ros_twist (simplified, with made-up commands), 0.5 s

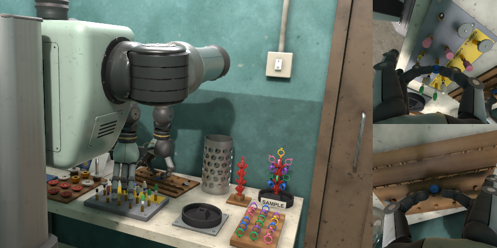R 575 4 23, 1 5 -100, 25 97 5, 22, tips 0 -21 129, 23 99 132, 0 19 131, -23 101 131. L 349 3 58, -9 -4 -100, 90 43 -10, 10, tips 0 17 129, 23 -79 145, 0 -11 131, -23 -78 145. Base. Camera -531 -540 500, 91 36 -22, 38 -92 5

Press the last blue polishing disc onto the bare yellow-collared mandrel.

right_twist: {linear: {x: 0.000, y: 0.000, z: 0.000}, angular: {x: 0.00, y: 0.00, z: 0.00}}
right_gripper: {position: 0.021}
right_thumb: {thumb_x: 0.000, thumb_y: 0.000, thumb_z: 0.000}
right_index: {index_x: 0.000, index_y: 0.005, index_z: -0.004}
right_middle: {middle_x: 0.000, middle_y: 0.000, middle_z: 0.000}
right_ring: {ring_x: 0.000, ring_y: 0.000, ring_z: 0.000}
left_twist: {linear: {x: -0.002, y: 0.001, z: -0.019}, angular: {x: 0.00, y: 0.00, z: 0.00}}
left_gripper: {position: 0.000}
left_thumb: {thumb_x: 0.000, thumb_y: 0.000, thumb_z: 0.000}
left_index: {index_x: 0.000, index_y: 0.000, index_z: 0.000}
left_middle: {middle_x: 0.000, middle_y: 0.000, middle_z: 0.000}
left_ring: {ring_x: 0.000, ring_y: 0.000, ring_z: 0.000}
cmd_vel: {linear: {x: 0.000, y: 0.000}, angular: {z: 0.000}}
